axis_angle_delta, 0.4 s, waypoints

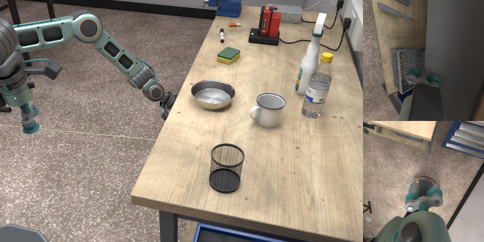R 454 2 385, 4 15 -99, 52 -85 -11, 40. L 668 611 5, 73 24 -64, 68 -22 70, 40. Camera 895 -488 826, -19 78 -60, 97 24 1

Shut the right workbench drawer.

right position: 0.0 0.0 0.0
left position: -0.7 -0.1 0.1; rotation: 0.97 -0.06 -0.23 0.1
